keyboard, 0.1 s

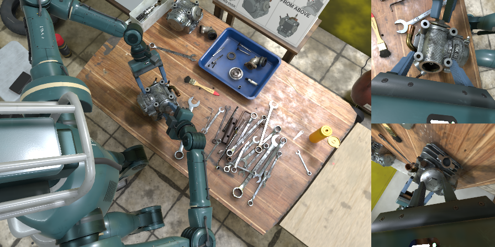R -47 1006 385, -43 54 72, -38 61 -69, 36. L -105 997 486, 28 83 -49, -87 -1 -50, 82. Base. Camera 1098, 1 95 31, 100 -2 0

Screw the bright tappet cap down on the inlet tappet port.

R> f1 i5 q7 l9 L> x13
